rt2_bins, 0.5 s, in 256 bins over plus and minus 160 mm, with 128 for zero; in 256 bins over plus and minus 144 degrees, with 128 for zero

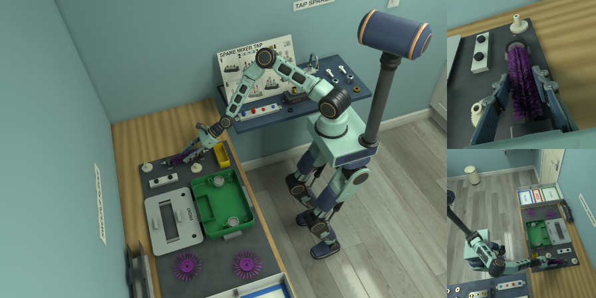R 693 -229 46, 83 0 -56, 0 -100 0, 42. Base. Camera 726 1076 1490, -11 -66 -74, -95 28 -10

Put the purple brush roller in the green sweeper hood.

0 125 143 170 128 128 131 186 128 128 128
